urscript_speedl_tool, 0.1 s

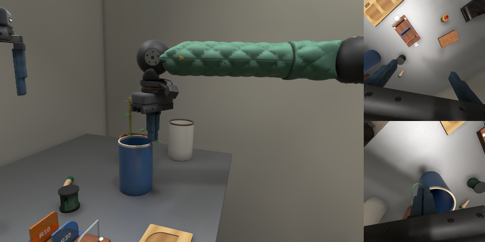R -72 187 602, 0 100 1, -63 1 -78, 1. L -324 45 361, 0 100 0, -90 0 -44, 110. Camera 357, 1 23 97, 100 -5 0

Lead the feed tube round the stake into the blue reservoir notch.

speedl(in_tool([-0.059, 0.010, 0.005, 0.00, 0.00, 0.00]), a=5) # right
rq_move(255) # right
speedl(in_tool([0.001, 0.002, 0.000, 0.00, 0.00, 0.00]), a=5) # left
rq_move(0) # left
